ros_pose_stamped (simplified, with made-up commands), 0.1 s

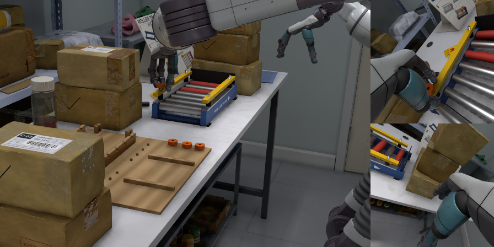R 305 -562 167, 0 0 -100, 94 -34 0, 119, tips 21 -14 152, 30 130 154, 6 130 155. L 714 -166 116, 0 0 -100, -79 62 0, 34, tips 22 -31 153, 34 -84 155, 9 -87 155. Base. Camera 146 1513 617, 26 -90 -34, -96 -29 3
right_pose: {position: {x: 0.3046, y: -0.5622, z: 0.1673}, orientation: {x: 0.819, y: 0.574, z: -0.001, w: 0.001}}
right_gripper: {position: 0.1190}
right_thumb: {thumb_x: 0.0213, thumb_y: -0.0136, thumb_z: 0.1519}
right_index: {index_x: 0.0299, index_y: 0.1296, index_z: 0.1536}
right_middle: {middle_x: 0.0058, middle_y: 0.1303, middle_z: 0.1545}
left_pose: {position: {x: 0.7135, y: -0.1665, z: 0.1156}, orientation: {x: -0.439, y: 0.899, z: 0.000, w: 0.002}}
left_gripper: {position: 0.0339}
left_thumb: {thumb_x: 0.0215, thumb_y: -0.0312, thumb_z: 0.1532}
left_index: {index_x: 0.0339, index_y: -0.0843, index_z: 0.1549}
left_middle: {middle_x: 0.0089, middle_y: -0.0868, middle_z: 0.1546}
base: {forward: 0.0000, left: 0.0000, turn_left: 0.000}

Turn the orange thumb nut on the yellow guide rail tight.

right_pose: {position: {x: 0.3042, y: -0.5623, z: 0.1671}, orientation: {x: 0.819, y: 0.574, z: -0.001, w: 0.001}}
right_thumb: {thumb_x: 0.0212, thumb_y: -0.0135, thumb_z: 0.1519}
right_index: {index_x: 0.0300, index_y: 0.1295, index_z: 0.1536}
right_middle: {middle_x: 0.0057, middle_y: 0.1302, middle_z: 0.1545}
left_pose: {position: {x: 0.7176, y: -0.1843, z: 0.1143}, orientation: {x: -0.438, y: 0.899, z: 0.000, w: 0.002}}
left_gripper: {position: 0.0334}
left_thumb: {thumb_x: 0.0209, thumb_y: -0.0304, thumb_z: 0.1532}
left_index: {index_x: 0.0339, index_y: -0.0837, index_z: 0.1549}
left_middle: {middle_x: 0.0090, middle_y: -0.0849, middle_z: 0.1542}
base: {forward: -0.0001, left: 0.0000, turn_left: 0.000}
